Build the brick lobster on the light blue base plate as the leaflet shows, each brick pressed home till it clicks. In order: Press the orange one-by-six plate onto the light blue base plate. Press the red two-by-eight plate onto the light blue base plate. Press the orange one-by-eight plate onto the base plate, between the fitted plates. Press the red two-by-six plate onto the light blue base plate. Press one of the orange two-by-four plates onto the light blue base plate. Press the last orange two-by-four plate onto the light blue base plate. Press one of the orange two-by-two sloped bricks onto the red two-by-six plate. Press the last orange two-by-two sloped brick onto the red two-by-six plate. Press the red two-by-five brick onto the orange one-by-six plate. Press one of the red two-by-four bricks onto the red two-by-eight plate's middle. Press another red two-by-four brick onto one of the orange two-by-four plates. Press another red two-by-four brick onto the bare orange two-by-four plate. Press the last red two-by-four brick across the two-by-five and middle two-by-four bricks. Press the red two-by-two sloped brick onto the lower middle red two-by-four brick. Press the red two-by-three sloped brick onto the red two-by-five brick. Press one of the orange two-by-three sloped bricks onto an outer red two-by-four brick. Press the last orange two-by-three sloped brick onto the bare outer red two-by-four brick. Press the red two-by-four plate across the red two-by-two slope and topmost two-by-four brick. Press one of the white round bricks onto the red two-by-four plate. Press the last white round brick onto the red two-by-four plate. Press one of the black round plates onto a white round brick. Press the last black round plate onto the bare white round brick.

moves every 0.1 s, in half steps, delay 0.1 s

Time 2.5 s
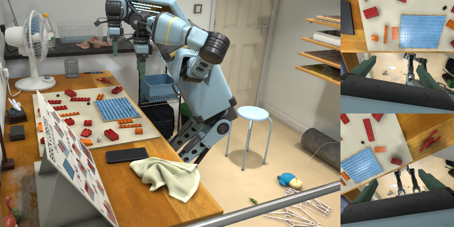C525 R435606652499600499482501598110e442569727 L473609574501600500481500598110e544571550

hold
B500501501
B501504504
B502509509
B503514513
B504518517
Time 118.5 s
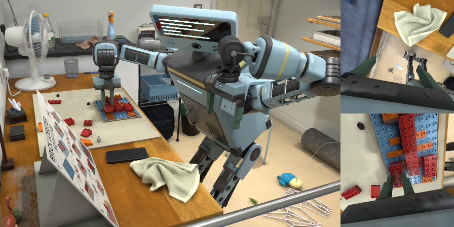C525 R436647580500600499592501539025e431604656 L544609471501600500445500583110e619572476

hold
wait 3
R498506501
R498512501501502502500
R500512500
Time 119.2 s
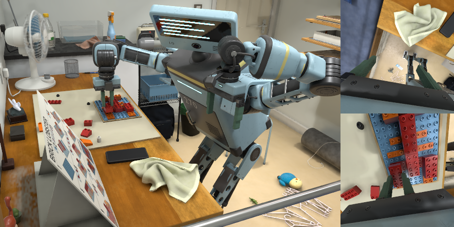C525 R436648580500600499592501539025e431604656 L544609471501600500445500583110e619572476

R500508500498500501500
R500506500
R500506500
R500512500
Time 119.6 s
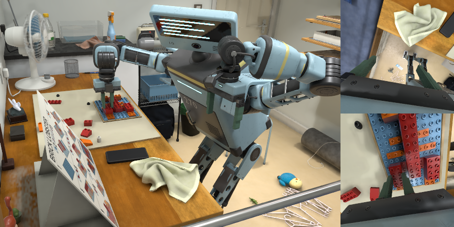C525 R436650580499600499592502538025e430605656 L544609471501600500445500583110e619572476

R500520500e501498502
R500528500e500504503
R500532500
R500530500
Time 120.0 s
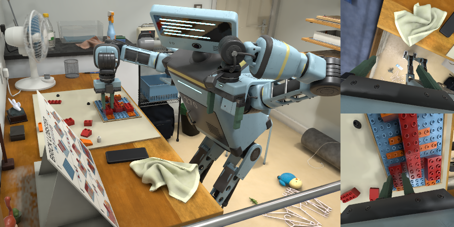C525 R436651580498600498592502538025e431605657 L544609471501600500445500583110e619572476

R500528500
R500516500
R500504500
R500502500
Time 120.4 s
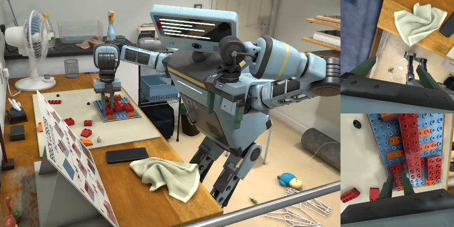C525 R436651580498600498592502538025e431605657 L544610471501600500445500583110e619572476

hold
hold
hold
R500502500502500499510
R500502500502500499508
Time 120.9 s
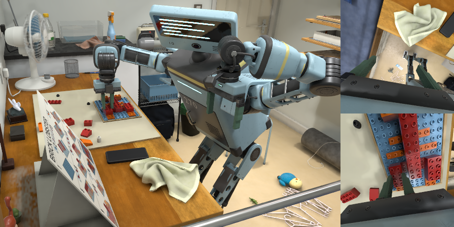C525 R436651580499600499592502538025e431605657 L544609471501600500445500583110e619572476

hold
hold
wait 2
R498476497500504500500
R488456491500510500500
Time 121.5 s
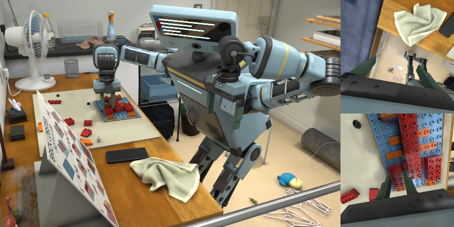C525 R436651580499600499592501538033e431605656 L544609471501600500445500583110e619572476

R467456475500530500500
R447466458500550500500
R433478451498560501500
R432490452498564501500e499484450
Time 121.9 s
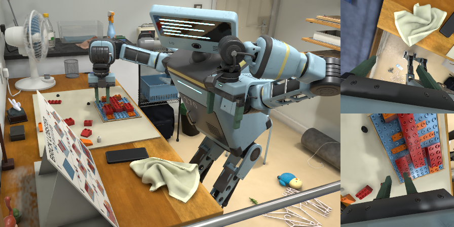C525 R430643575499600499598501518033e430601651 L544609471501600500445500583110e619572476

R433496451500564500500
R433498451501564502500
R432504449500564503500
R432508449498564501500
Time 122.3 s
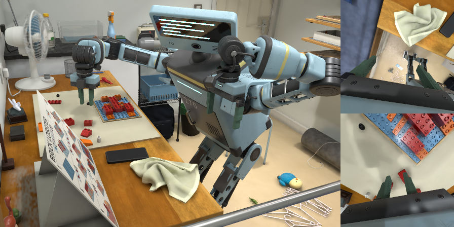C525 R415641564500600500595500470033e430599639 L544609471501600500445500583110e619572476

R436514451498562501500
R441520454498556501500
R454524465501544502500
R467526478501530502500
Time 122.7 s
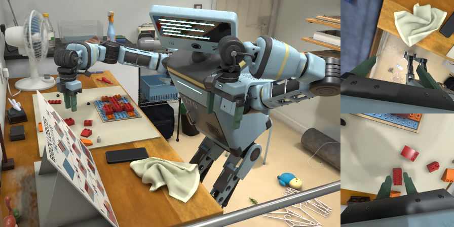C525 R401643554500600499572499431033e431600624 L544609471501600500445500583110e619572476

R483526488498514501500
R495524497498504501500
R500512500
R500504500
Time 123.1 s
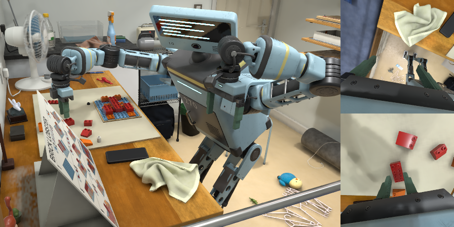C525 R396648551499600499562500422033e432603619 L544609471501600500445500583110e619572476

hold
hold
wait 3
R500510500
R502518499
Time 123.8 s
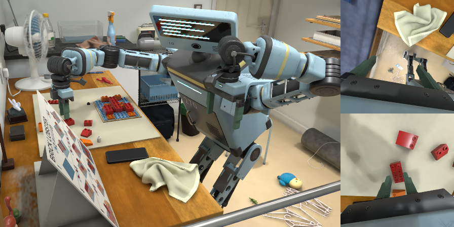C525 R396649551499600499562500422033e432603619 L544609471501600500445500583110e619572476

R500520500
R500516500
R500512500
R500506500
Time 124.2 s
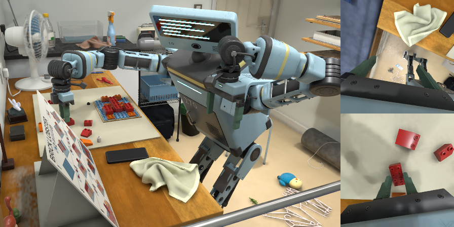C525 R397653550499600499562500422033e431605619 L544609471501600500445500583110e619572476

hold
R500502500500500500467
hold
hold
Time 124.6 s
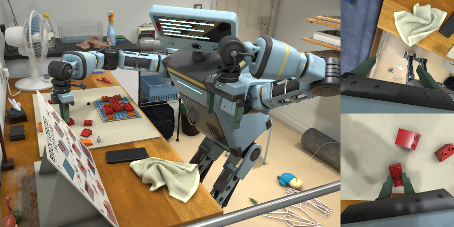C525 R397654550499600499562500422025e431605619 L544609471501600500445500583110e619572476

hold
R500500500
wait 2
R505476506500496500500
R515452516500488500500
R537444537500470500500
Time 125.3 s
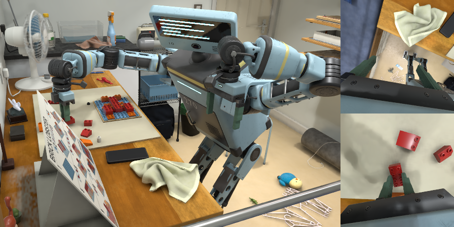C525 R397650551499600499564500423025e431604620 L544609471501600500445500583110e619572476

R560454557500452500500e492472580
R570464570500442500500e494476593
R575474576502438499500
R579482578502436496500
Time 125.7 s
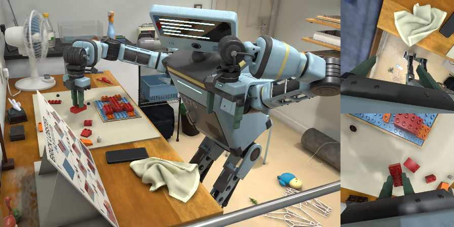C525 R410641564498600499587501451025e430599636 L544609471501600500445500583110e619572476

R579486578500436497500
R579492578502436499500
R579494578502436499500
R576498575502438499500e516506572
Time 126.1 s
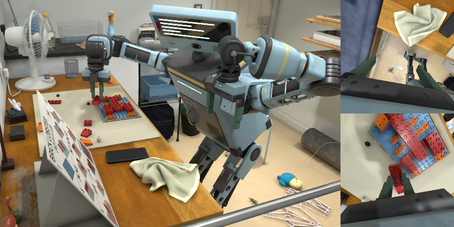C525 R427639581498600499600502496025e431599654 L544609471501600500445500583110e619572476

R571502571502442499500e518506568
R556506555500452497500e515508552
R538512539500466497500
R520520520
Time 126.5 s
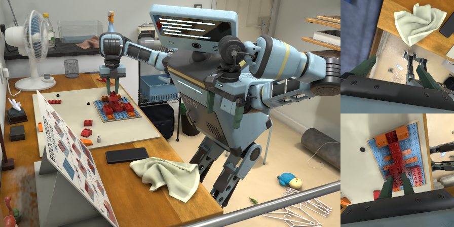C525 R441639594498600498594502534025e435601669 L544609471501600500445500583110e619572476

R508522507502496499500
hold
R499504498
hold
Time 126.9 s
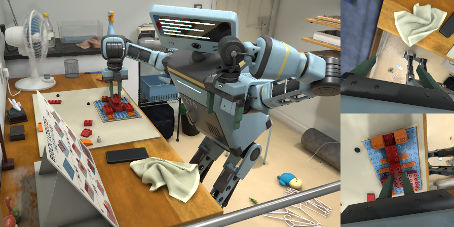C525 R443643596499600499592501538025e435603671 L544609471501600500445500583110e619572476

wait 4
R500506500
R500512500
R498510501
R500508503
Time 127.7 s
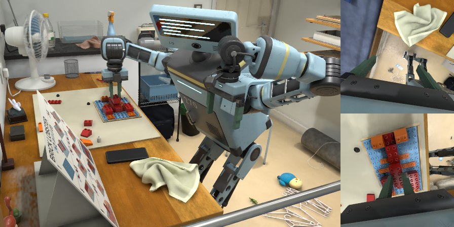C525 R443644595499600499592501538025e435603671 L544609471501600500445500583110e619572476

R501506502
R500508500
R500514500500498500500
R500520500
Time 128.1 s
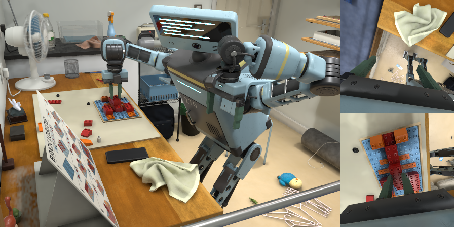C525 R443645596499600499592501539025e435604671 L544609471501600500445500583110e619572476

R500528500
R500534500
R500530500
R500528500
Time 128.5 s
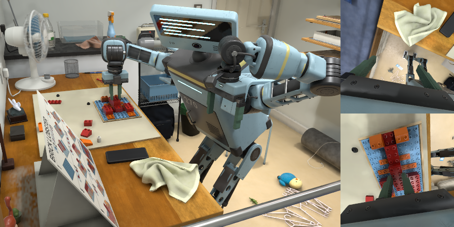C525 R443646596498600499592502539025e435605672 L544609471501600500445500583110e619572476

R500516500
R500504500
R500500500
hold
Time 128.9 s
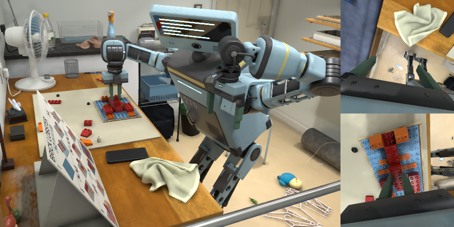C525 R443646596499600499592502539025e435605671 L544610471501600500445500583110e619572476

hold
hold
R500500500500500500510
R500500500500500500508
hold
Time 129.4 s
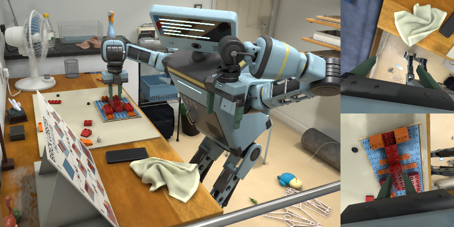C525 R443646596499600499592502539034e435605671 L544609471501600500445500583110e619572476

hold
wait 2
R497480492500502500500
R494462479500508500510
R486466450500518500500e488472449
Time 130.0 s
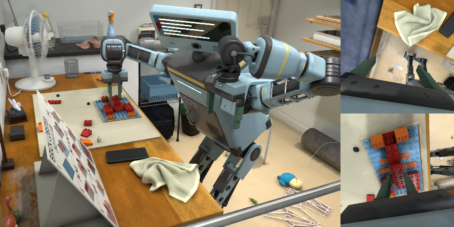C525 R442644595499600499593502538033e435604671 L544609471501600500445500583110e619572476

R478478423500526500500e483470424
R471488408500532500500
R470494404500534500500
R472500403500534500500
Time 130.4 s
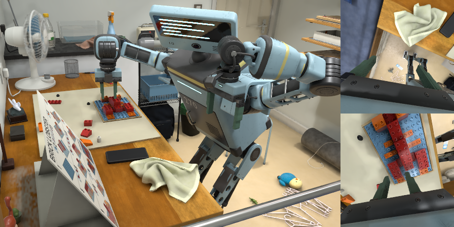C525 R437639578499600499598501518043e432599656 L544609471501600500445500583110e619572476

R473504404498534501500
R473506404498536501500
R470508404498536501500
R470512404500534500500
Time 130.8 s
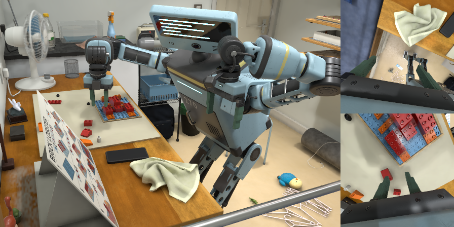C525 R431639557500600499600500492043e430597636 L544609471501600500445500583110e619572476

R471516405500532500500
R474522411500530503500e523500413
R477526422500528503500
R483530442498522501500
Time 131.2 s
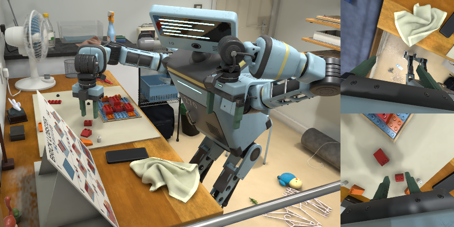C525 R425643537499600500595501468043e434598615 L544609471501600500445500583110e619572476

R488532466498514501500
R493528485
R498522494
R500514500
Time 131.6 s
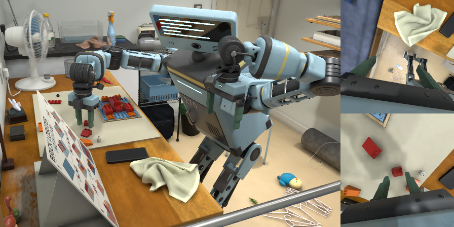C525 R423649531499600499592501460043e437600606 L544609471501600500445500583110e619572476

hold
hold
hold
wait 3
R502508499
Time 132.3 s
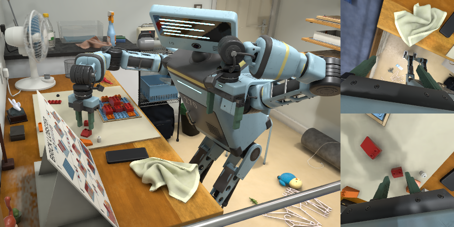C525 R423650531499600499592501460043e437601606 L544609471501600500445500583110e619572476

R502516499
R502528499
R500532500
R498524501
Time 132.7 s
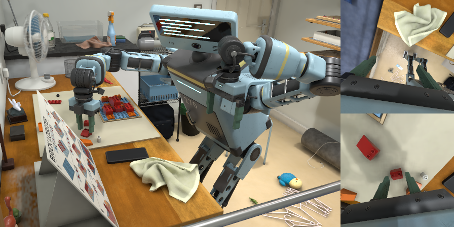C525 R423654530499600499592501460043e436603606 L544609471501600500445500583110e619572476

R498510501
R500504500
hold
R500500500500500500460
